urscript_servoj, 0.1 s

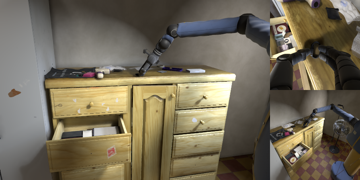R joints 125 64 -128 99 -49 -3 -165, 910 -528 1202, 59 7 -80, 29 -95 13, 26, tips 0 -26 176, 15 19 176, -15 26 178. Torso joints 798. Camera 214 642 1479, 52 -81 -29, -84 -54 2
servoj([2.1828, 1.1100, -2.2309, 1.7261, -0.8566, -0.0589, -2.8816])
rq_move(212)
set_thumb([0.000, -0.026, 0.176])
set_index([0.015, 0.019, 0.176])
set_middle([-0.015, 0.026, 0.178])
set_torso([0.798])

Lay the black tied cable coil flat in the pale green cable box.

servoj([2.1808, 1.1105, -2.2311, 1.7245, -0.8541, -0.0568, -2.8824])
rq_move(237)
set_thumb([0.000, -0.020, 0.174])
set_middle([-0.015, 0.019, 0.176])
